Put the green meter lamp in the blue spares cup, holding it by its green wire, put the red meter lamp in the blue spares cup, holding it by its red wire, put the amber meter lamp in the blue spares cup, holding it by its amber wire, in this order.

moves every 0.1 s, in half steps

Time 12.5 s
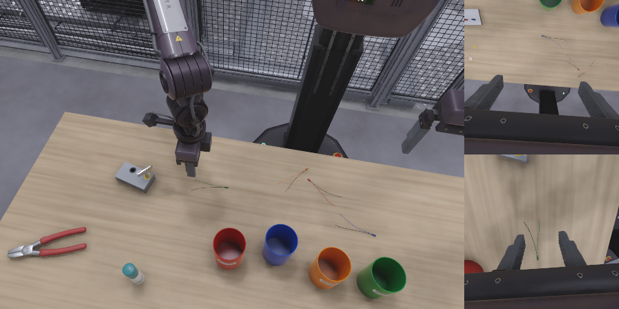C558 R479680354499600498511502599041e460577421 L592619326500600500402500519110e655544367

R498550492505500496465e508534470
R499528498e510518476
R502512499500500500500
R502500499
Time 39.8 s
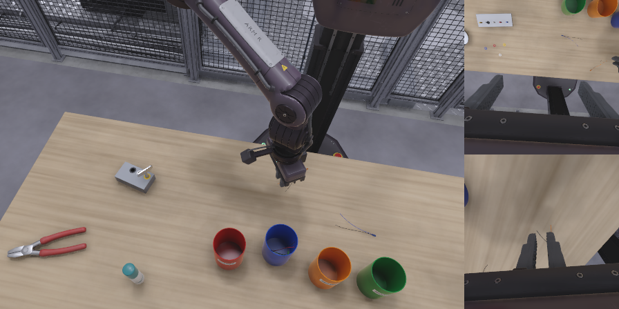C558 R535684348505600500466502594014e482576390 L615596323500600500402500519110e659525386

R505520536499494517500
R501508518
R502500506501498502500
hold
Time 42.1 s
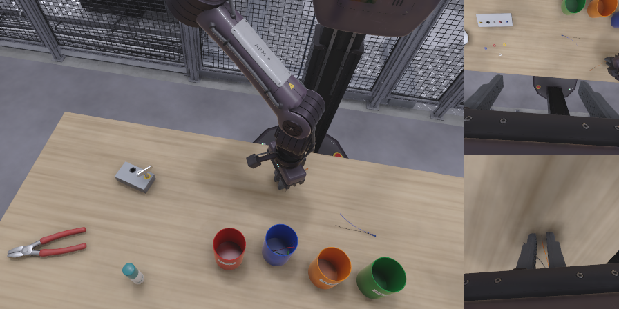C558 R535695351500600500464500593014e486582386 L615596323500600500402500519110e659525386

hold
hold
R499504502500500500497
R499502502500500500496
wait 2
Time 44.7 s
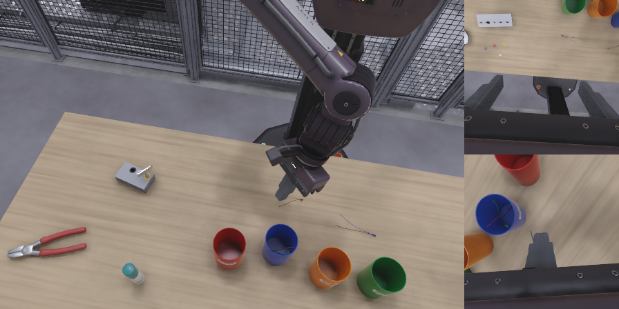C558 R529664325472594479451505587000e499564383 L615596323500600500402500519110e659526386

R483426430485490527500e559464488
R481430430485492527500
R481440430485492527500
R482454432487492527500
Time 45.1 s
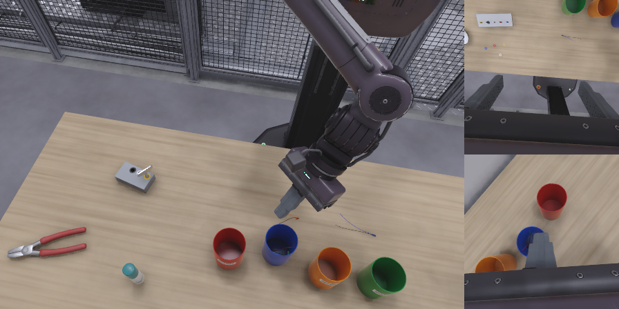C558 R525650309455583468445503583000e511558381 L615596323500600500402500519110e659526386

R483472436489492524500
R486486448490492522500
R489494464492494515500
R494498481494498508500
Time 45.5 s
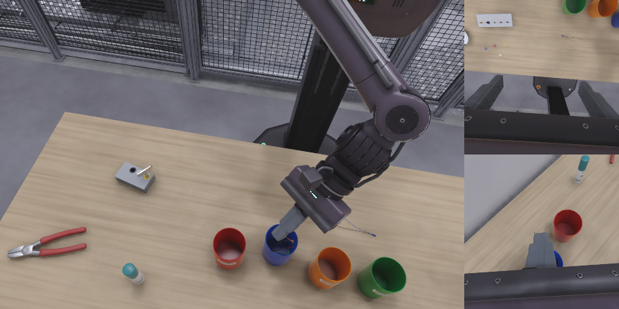C558 R523647298446574461441500581000e520560378 L615596323500600500402500519110e659526386

R496498493
R498498501499500502500
hold
R499500504
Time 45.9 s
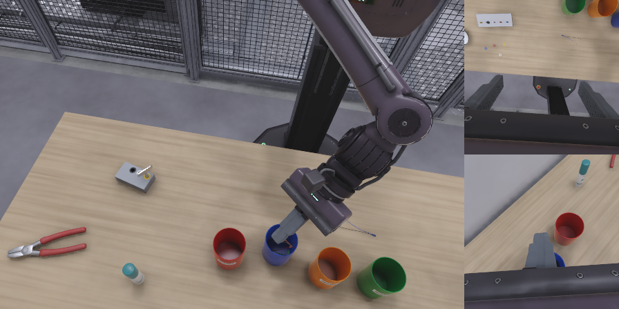C558 R523647298445573460441500581000e522561377 L615596323500600500402500519110e659526386

hold
hold
hold
hold
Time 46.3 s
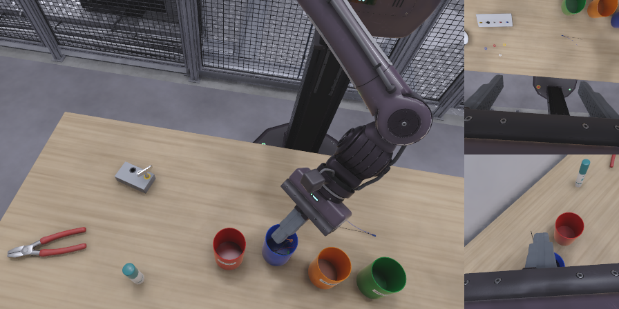C558 R523647298445573460441500581000e522561377 L615596323500600500402500519110e659526386

hold
hold
hold
hold
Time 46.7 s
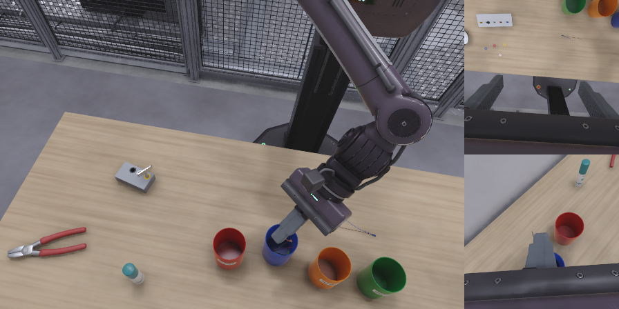C558 R523647298445573460441500581000e522561377 L615596323500600500402500519110e659526386

hold
hold
hold
hold
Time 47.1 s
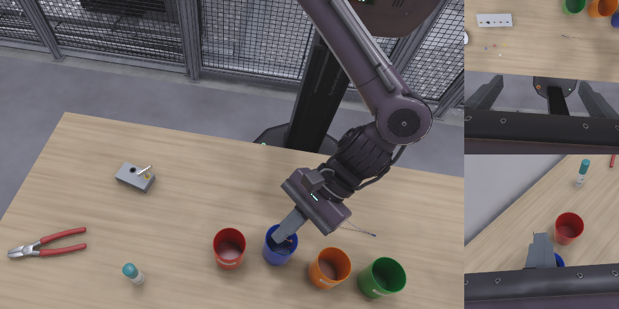C558 R523647298445573460441500581000e522561377 L615596323500600500402500519110e659526386

hold
hold
hold
hold
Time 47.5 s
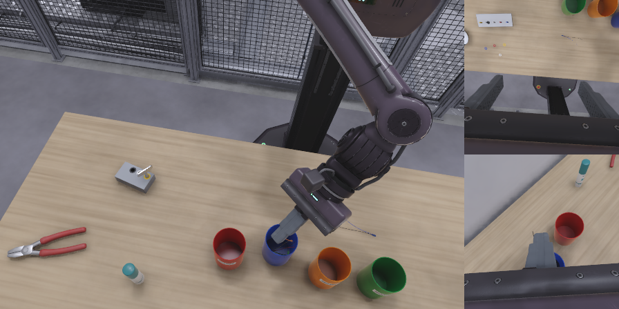C558 R523647298445573460441500581000e522561377 L615596323500600500402500519110e659526386

hold
hold
hold
hold
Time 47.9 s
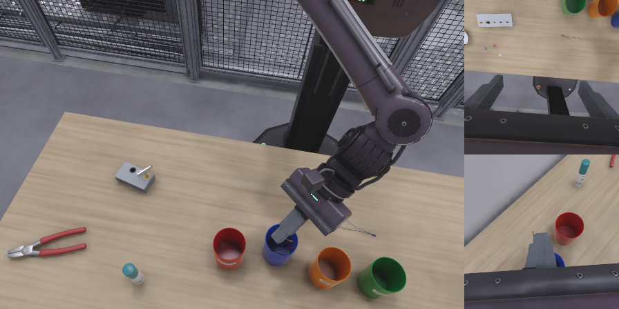C558 R523647298445573460441500581000e522561377 L615596323500600500402500519110e659526386

R497500503
R493500506
R490500507
R488502510
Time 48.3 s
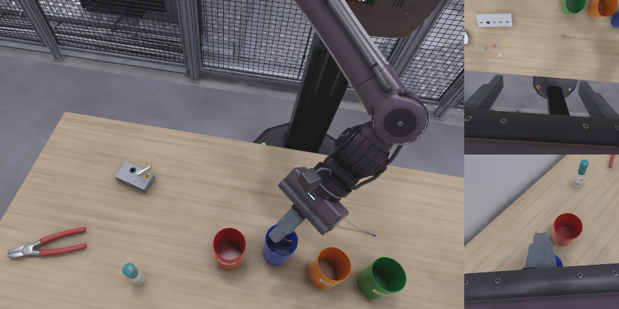C558 R521647298445573460441500581000e521561378 L615596323500600500402500519110e659526386

R486510510
R486520510
R493540511
R503558510e511532488
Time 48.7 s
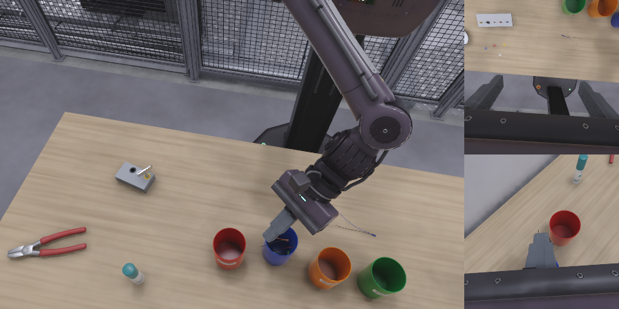C558 R519655300445573460441500581000e519563377 L615596323500600500402500519110e659526386

R516568510e512548486
R524572511e512564484
R527566513
R525550513
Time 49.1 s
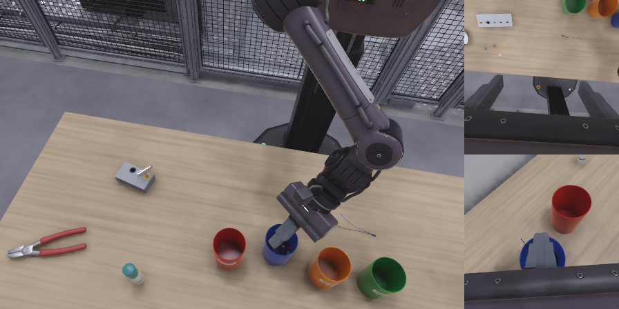C558 R525670302445573460441499581000e522574374 L615596323500600500402500519110e659526386

R518532511
R511520507
R506508505
R501502504
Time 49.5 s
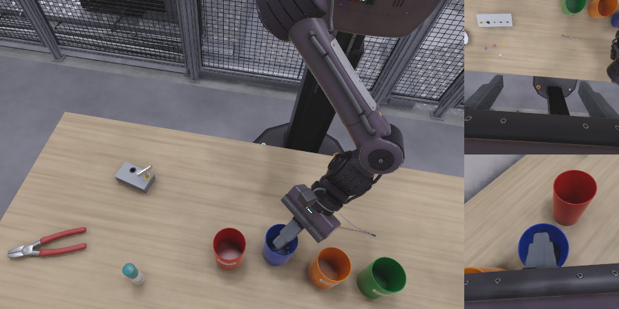C558 R527673303445573460441500581000e525578373 L615596323500600500402500519110e659526386

hold
hold
hold
hold
R497498505
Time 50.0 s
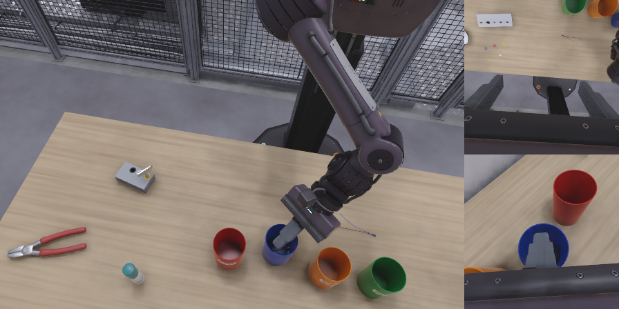C558 R527674303445573460441500581000e525578373 L615596323500600500402500519110e659526386

hold
hold
hold
R499498502
R499498502500500500514
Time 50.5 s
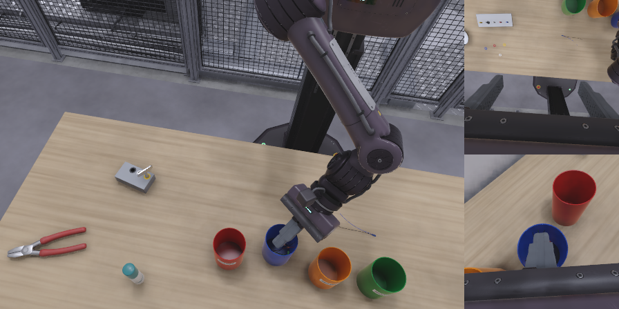C558 R527673303445573460441500581000e524578373 L615596323500600500402500519110e659526386

hold
hold
hold
hold
hold
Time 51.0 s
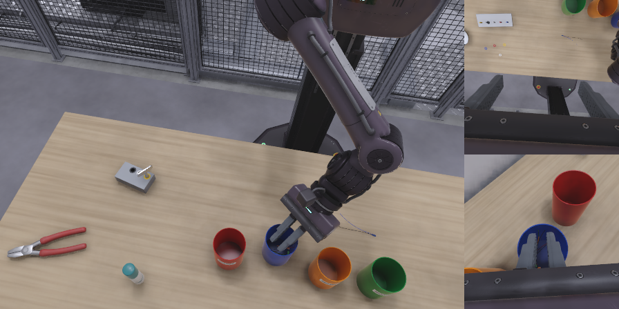C558 R527673303445573460441500581014e524578373 L615596323500600500402500519110e659526386

hold
hold
R504478507
R507458510
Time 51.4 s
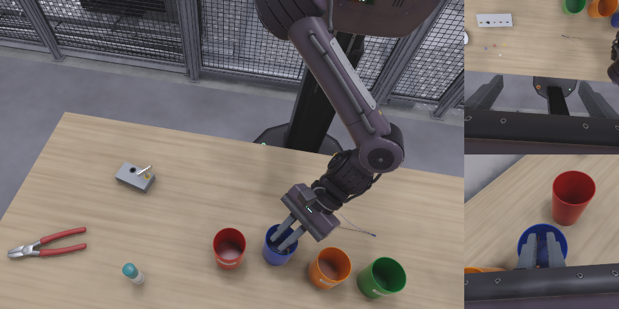C558 R527672303445573460441500581014e524577373 L615596323500600500402500519110e659526386

R508448512
R507450510
R504468507
R501488504
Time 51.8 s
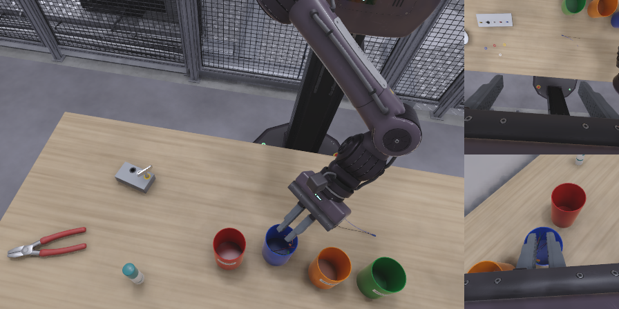C558 R529663305445573460441500581014e523571374 L615596323500600500402500519110e659526386

hold
hold
hold
hold
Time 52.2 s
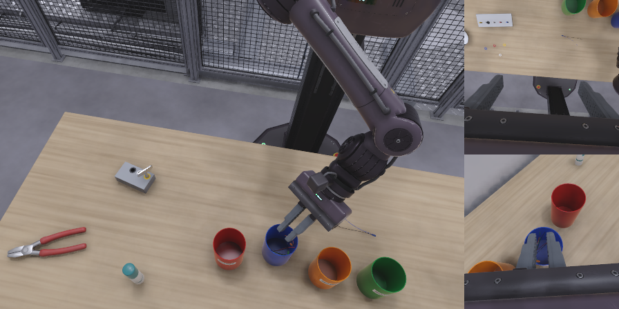C558 R529662305445573460441500581014e523570374 L615596323500600500402500519110e659526386

hold
hold
hold
hold
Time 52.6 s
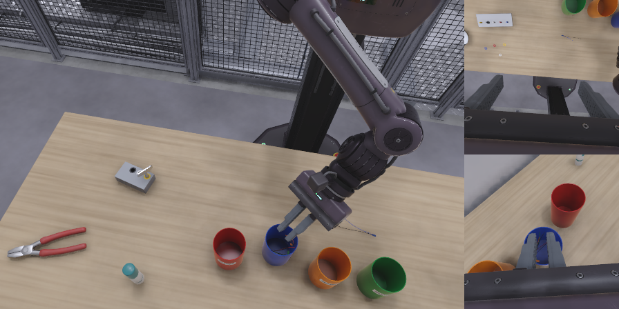C558 R529662305445573460441500581014e523570374 L615596323500600500402500519110e659526386

hold
hold
hold
hold
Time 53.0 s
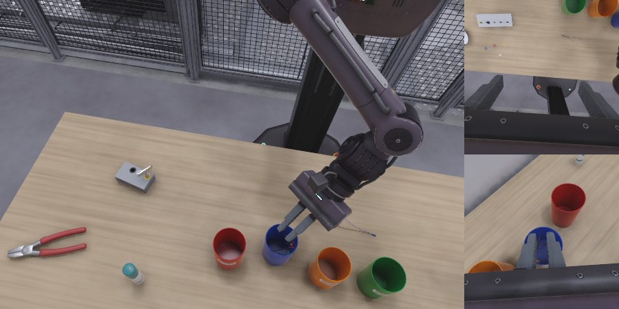C558 R529662305445573460441500581014e523571374 L615596323500600500402500519110e659526386

R496510501499500498540
R494522500499500498540
R491526498500500500540
R493522498500498500540
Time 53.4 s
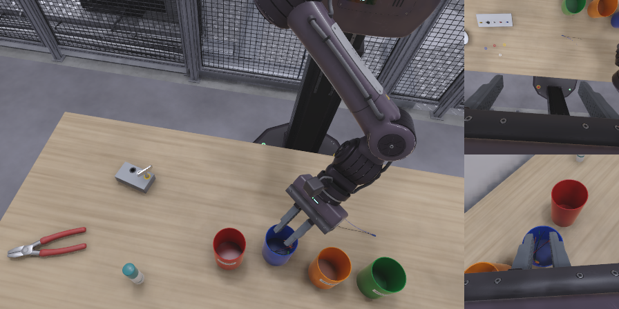C558 R528666304445573460441500581030e523573374 L615596323500600500402500519110e659526386

R494514502500498500540
R497504503498500501538
hold
hold
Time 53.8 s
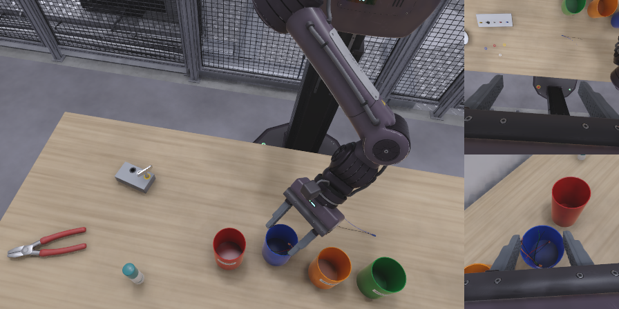C558 R528668304445573459440500580068e523574374 L615596323500600500402500519110e659526386

R499500502
hold
hold
hold
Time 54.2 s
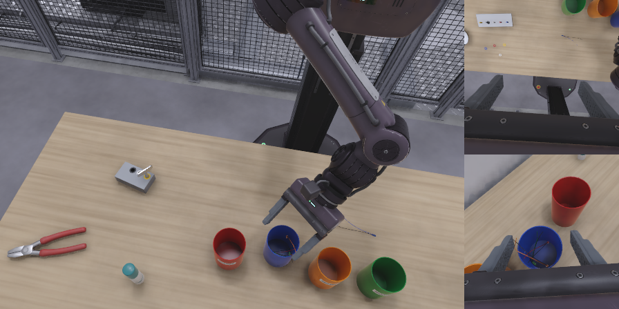C558 R528669304445573459440500580082e523575374 L615596323500600500402500519110e659526386

hold
hold
hold
hold
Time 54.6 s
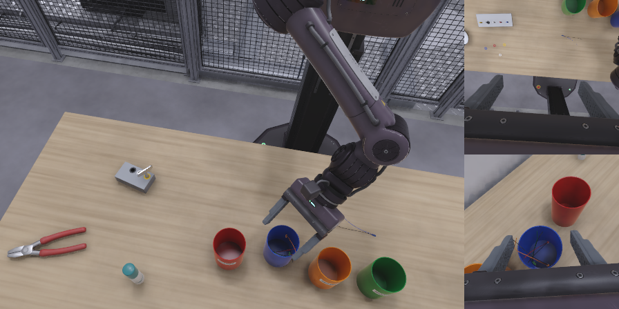C558 R528669304445573459440500580082e523575374 L615596323500600500402500519110e659526386

hold
hold
hold
hold
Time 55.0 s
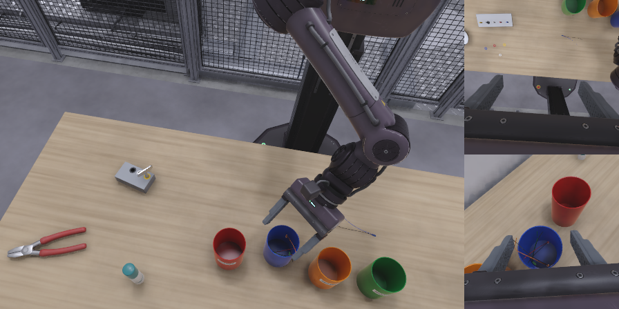C558 R528669304445573459440500580082e523575374 L615596323500600500402500519110e659526386

hold
hold
hold
hold
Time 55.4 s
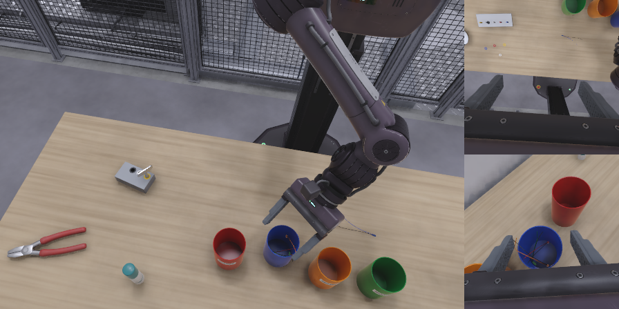C558 R528669304445573459440500580082e523575374 L615596323500600500402500519110e659526386

hold
hold
R499494502500500500462
R499492502
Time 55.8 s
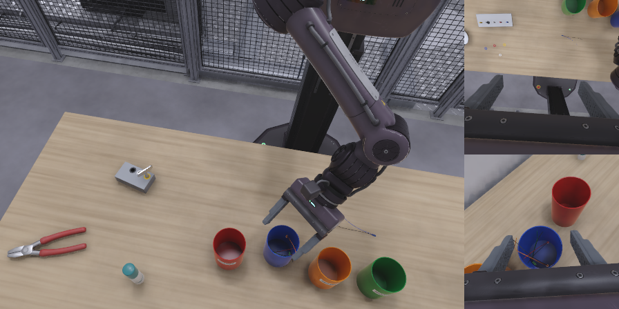C558 R528668304445573459440500580082e523574374 L615596323500600500402500519110e659526386

R500494500499500498500
R501496498497500497500
R503498495492500494500
R503500495487500491500
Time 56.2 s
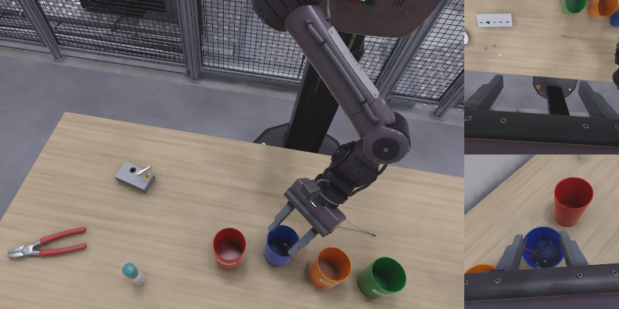C558 R528668303447573457440504580045e522574374 L615596323500600500402500519110e659526386

hold
R498498501497500497500e504498499
R501504502494500495500
R501508502489500493500
